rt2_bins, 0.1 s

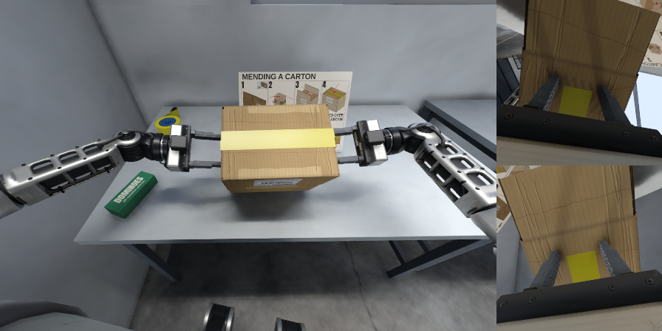R 519 -133 183, -10 98 -20, -87 -18 -47, 65. L 456 154 180, 30 -93 -19, 86 19 47, 65. Base. Head 10 46. Camera 119 14 489, 69 12 -72, 18 -98 0

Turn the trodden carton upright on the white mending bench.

0 128 129 127 136 105 130 105 129 129 127 130 104 125 104 128 128 128 128 128
